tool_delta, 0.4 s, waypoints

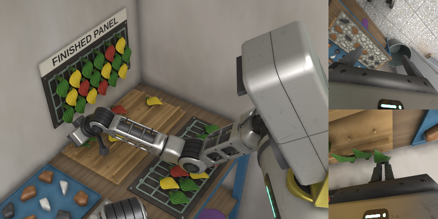R -302 980 951, -56 74 38, -56 0 -83, 9. L -62 743 345, 0 100 0, 4 0 -100, 110. Base. Camera 1042, 0 67 74, 100 1 0

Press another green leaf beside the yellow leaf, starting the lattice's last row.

R613491382500501502498 L500500500 B500500500
